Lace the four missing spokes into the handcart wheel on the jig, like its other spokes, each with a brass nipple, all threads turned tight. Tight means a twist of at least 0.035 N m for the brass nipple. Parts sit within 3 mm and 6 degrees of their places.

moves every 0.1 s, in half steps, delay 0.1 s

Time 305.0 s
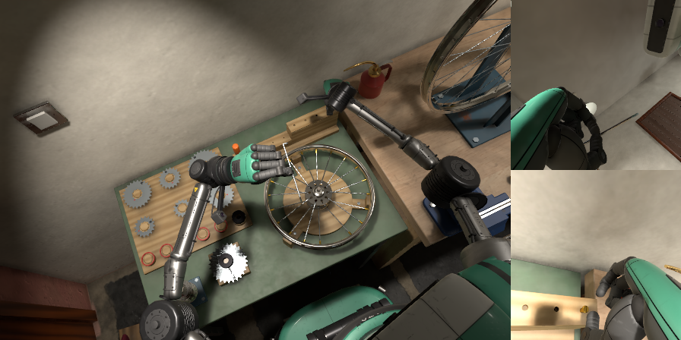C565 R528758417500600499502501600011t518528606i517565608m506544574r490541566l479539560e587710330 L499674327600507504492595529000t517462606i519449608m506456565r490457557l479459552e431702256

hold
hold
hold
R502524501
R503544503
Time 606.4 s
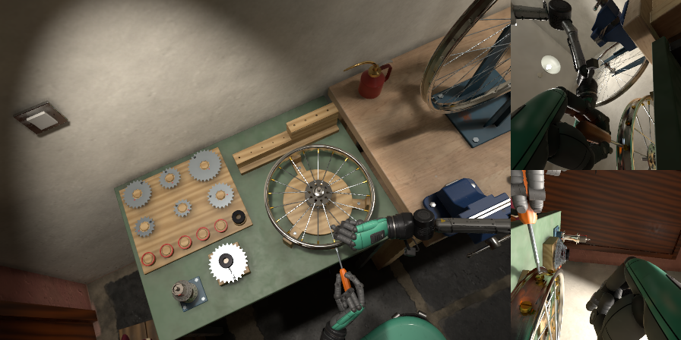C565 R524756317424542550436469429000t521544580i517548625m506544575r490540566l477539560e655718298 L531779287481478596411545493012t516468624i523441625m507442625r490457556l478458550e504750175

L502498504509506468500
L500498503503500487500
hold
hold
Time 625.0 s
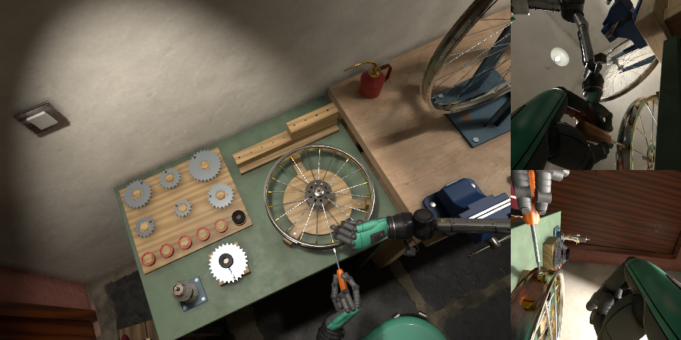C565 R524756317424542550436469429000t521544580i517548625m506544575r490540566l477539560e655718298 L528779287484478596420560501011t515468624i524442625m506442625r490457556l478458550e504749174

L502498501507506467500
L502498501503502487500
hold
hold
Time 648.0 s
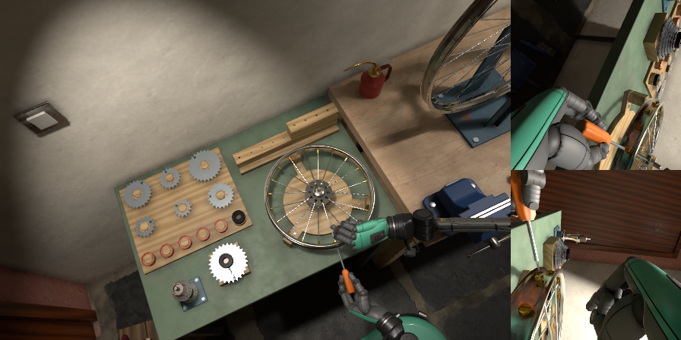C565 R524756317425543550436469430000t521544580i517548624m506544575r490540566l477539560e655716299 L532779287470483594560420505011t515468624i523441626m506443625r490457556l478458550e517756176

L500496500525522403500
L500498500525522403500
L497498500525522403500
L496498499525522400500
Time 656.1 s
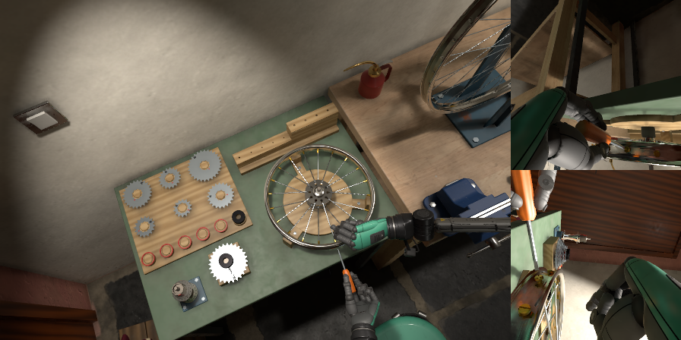C565 R524756317425543550436469430000t521544580i517548624m506544575r490540566l477539560e655716299 L533778286475487596446420475011t514468624i523441625m506443625r490457556l478458550e501746160

L497502497525522403500
L496502499527520404500
L494502500528522403500
L494502500528524403500e525526551
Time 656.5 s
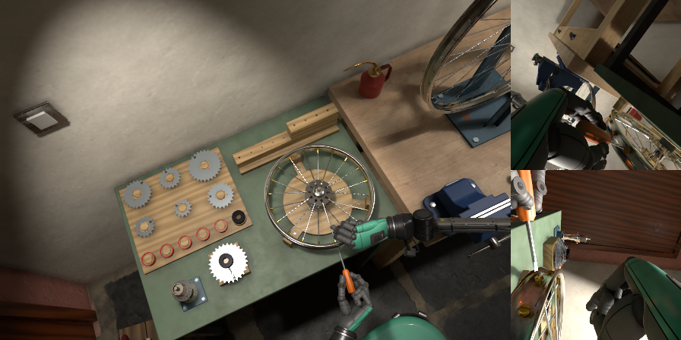C565 R524756317425543550436469430000t521544580i517548624m506544575r490540566l477539560e655716299 L533778286480485597404483477011t514468624i523441625m506443625r490457556l478458550e505748157

L496502502527524404500
L496502502524522410500t504481493
L499500502518516439500
L500498503510508469500
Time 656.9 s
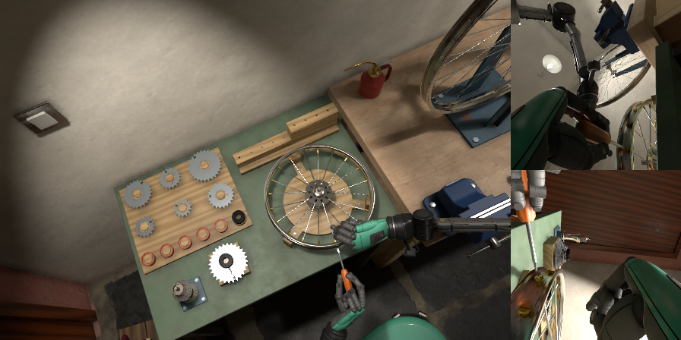C565 R524756317425543550436469430000t521544580i517548624m506544575r490540566l477539560e655716299 L531779286484479596416554497011t514468624i523441625m506443625r490457556l478458550e512754169

L502498501503502487500
hold
L502500501
hold
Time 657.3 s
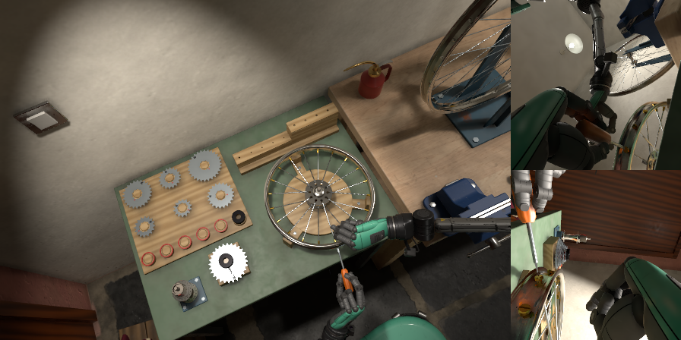C565 R524756317425543550436469430000t521544580i517548624m506544575r490540566l477539560e655716299 L531779287484478596425566503011t515468624i523441625m506443625r490457556l478458550e515755173

hold
hold
L499498502501498498500
L498498506503498497500
hold
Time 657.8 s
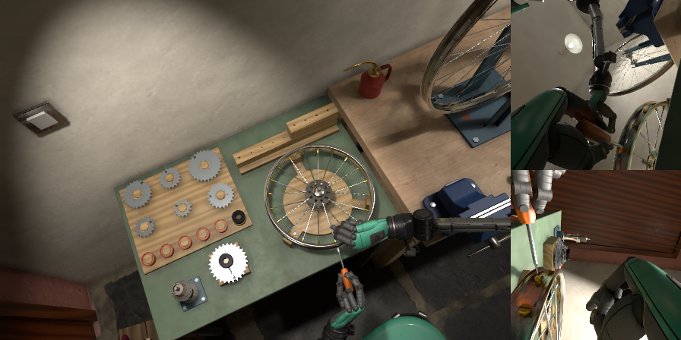C565 R524756317425543550436469430000t521544580i517548624m506544575r490540566l477539560e655716299 L531779287483477596425566502011t515468624i523441625m506443625r490457556l478458550e515756173

hold
hold
L500498500500500497500
hold
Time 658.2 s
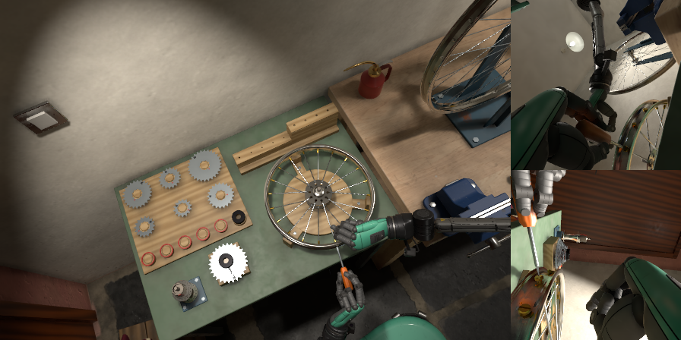C565 R524756317425543550436469430000t521544580i517548624m506544575r490540566l477539560e655716299 L531778288483477596425567503011t515468624i523441625m506443625r490457556l478458550e516756174

L499498502500500497500
hold
L500500503
hold
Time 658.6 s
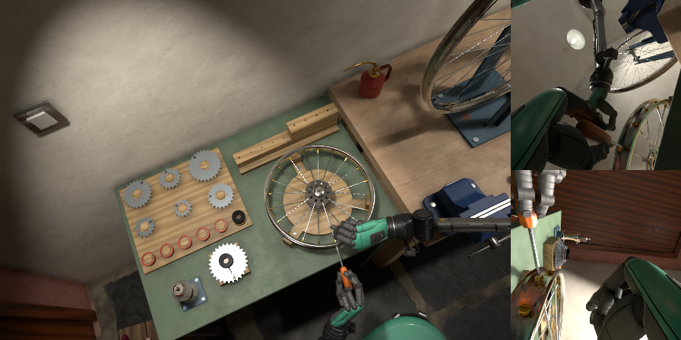C565 R524756317425543550436469430000t521544580i517548624m506544575r490540566l477539560e655716299 L531778288482477596427568503011t515468624i523441625m506443625r490457556l478458550e516756175

L500500500499500502500
L500500500499500504500
hold
L499498502
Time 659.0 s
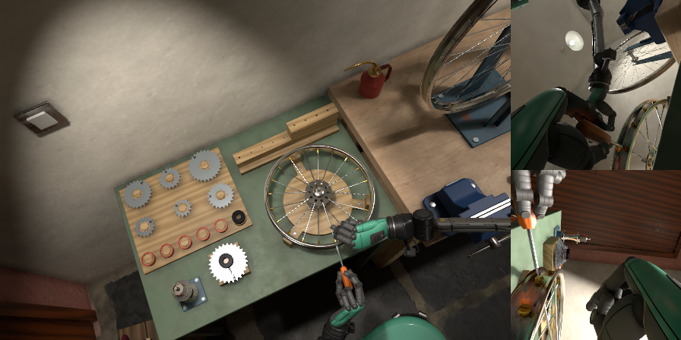C565 R524756317425543550436469430000t521544580i517548624m506544575r490540566l477539560e655716299 L531778288482477596426567502011t515468624i523441625m506443625r490457556l478458550e516756175

L499498502498498506500
L500498503497496513500
L500498503496496517500
L500498500495496522500t502481494
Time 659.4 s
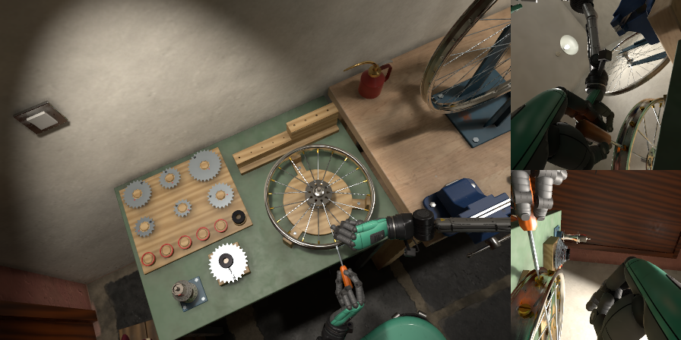C565 R524756317425543550436469430000t521544580i517548624m506544575r490540566l477539560e655716299 L531778289482478596422563500011t515468624i523441625m506443625r490457556l478458550e515755174

L498498499497498516500
hold
hold
hold
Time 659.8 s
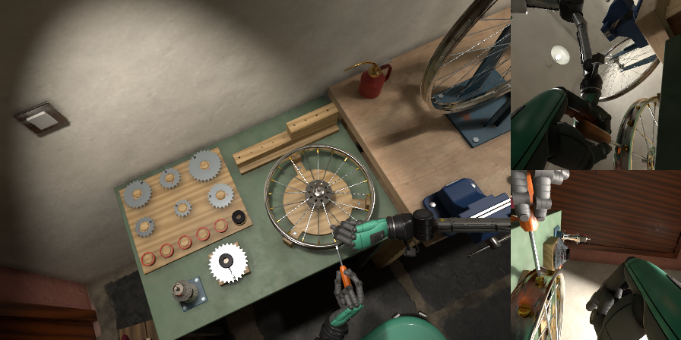C565 R524756317425543550436469430000t521544580i517548624m506544575r490540566l477539560e655716299 L531778289483478596416554497011t515468624i523441625m506443625r490457556l478458550e513754172

L502498501494494519500
L504498501489488541500
L506496500483484562500
L506496500479480580500
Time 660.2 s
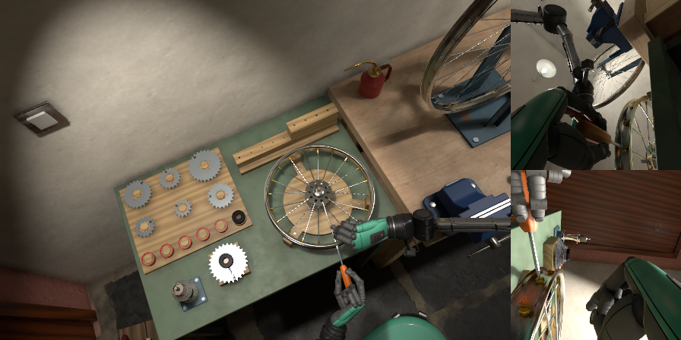C565 R524756317425543550436469430000t521544580i517548624m506544575r490540566l477539560e655716299 L531778289482479596409541492011t515468624i523441625m506443625r490457556l478458550e511753169

L504496498477478588500
L503498500476480590500
L503500500474480591500
L501500498474480591500
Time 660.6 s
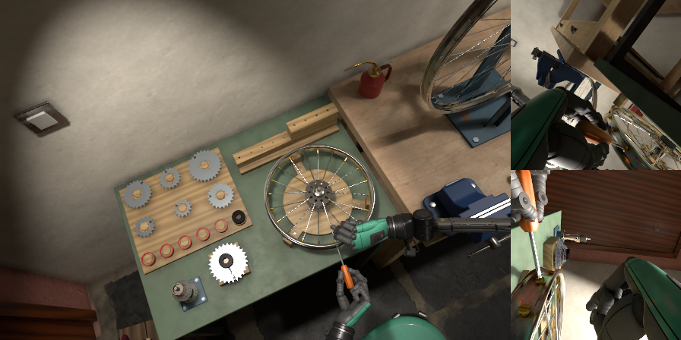C565 R524756317425543550436469430000t521544580i517548624m506544575r490540566l477539560e655716299 L532778289479483596409469474011t515468624i523441625m506443625r490457556l478458550e505749159

L500500500474480591500e473484519
L498502499474480588500
L500502500474482588500
L500502500474480591500e518520550
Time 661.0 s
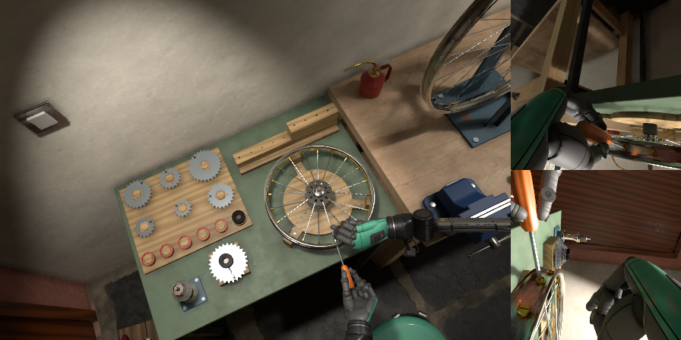C565 R524756317425543550436469430000t521544580i517548624m506544575r490540566l477539560e655716299 L532778289476485596454415475011t515468624i523441625m506443625r490457556l478458550e500746162

L500502500474480591500
L500502500476480590500
L500502500476480590500
L500504500476478590500
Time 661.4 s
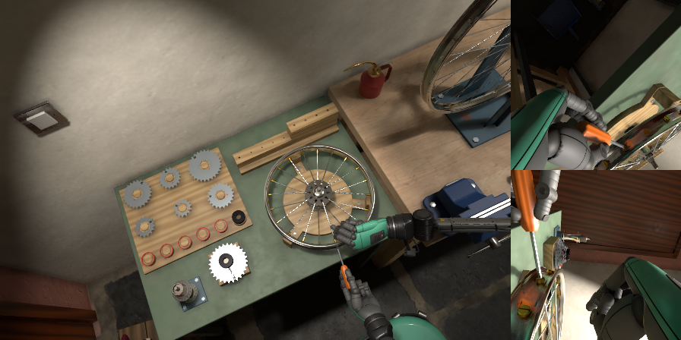C565 R524756317425543550436469430000t521544580i517548624m506544575r490540566l477539560e655716299 L532778289474484595523403490011t515468624i523441625m506443625r490457556l478458550e506750173

L500504500476478590500
L500502500477480588500
L500502500481484571500
L501502498487488549500
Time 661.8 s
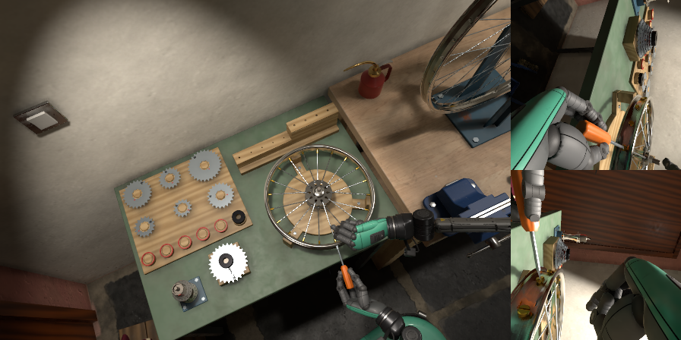C565 R524756317425543550436469430000t521544580i517548624m506544575r490540566l477539560e655716299 L532778289471482594578438512011t515468624i523441625m506443625r490457556l478458550e515754185

L502504494
L502504489501498498500
L502504489503500490500
L502502491503502487500
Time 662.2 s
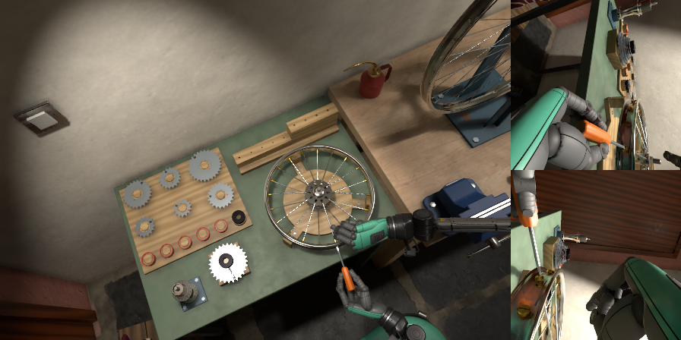C565 R524756317425543550436469430000t521544580i517548624m506544575r490540566l477539560e655716299 L532778288470481594585450517011t515468624i523441625m506443625r490457556l478458550e518755188

L502500494504504480500
L501500496509508465500
L500500500515514439500
L500500500522518416500
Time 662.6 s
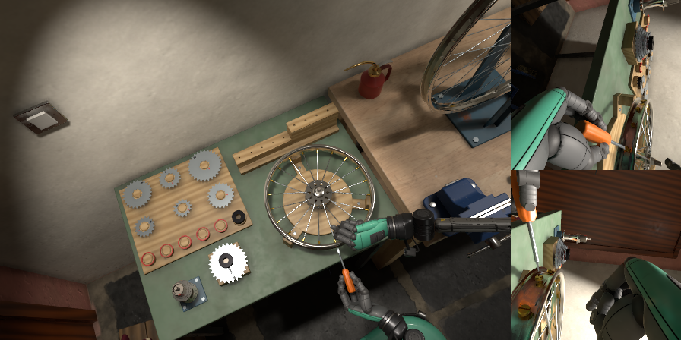C565 R524756317425543550436469430000t521544580i517548624m506544575r490540566l477539560e655716299 L533779287470483594572431510011t515468624i523441625m506443625r490457556l478458550e516755185

L500498497527520404500
L500498497527520402500
L500496500525520403500
L500496500525522403500
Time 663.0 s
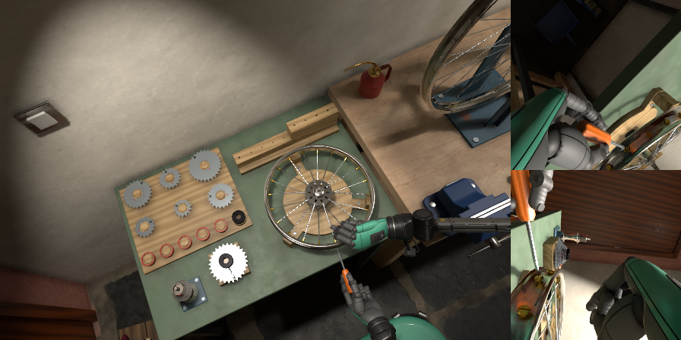C565 R524756317425543550436469430000t521544580i517548624m506544575r490540566l477539560e655716299 L533779287472485595518402490011t515468624i523441625m506443625r490457556l478458550e507751173

L498498499527522402500
L498498499527522402500
L497500500528522403500
L497500500528522403500
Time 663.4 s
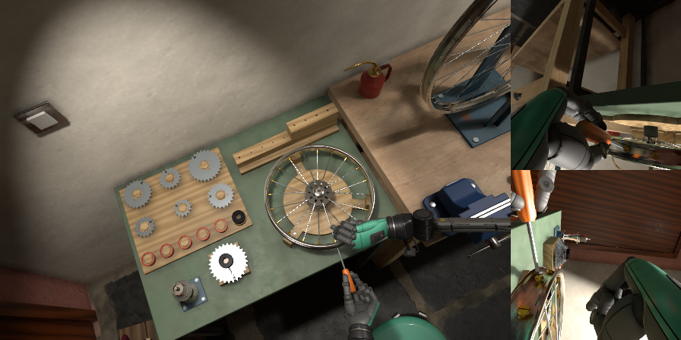C565 R524756317425543550436469430000t521544580i517548624m506544575r490540566l477539560e655716299 L533778287476485596439426473011t515468624i523441625m506443625r490457556l478458550e500745161

L498502499525522403500
L496502499525520403500
L494502500527522404500e533528529
L494502500528524403500
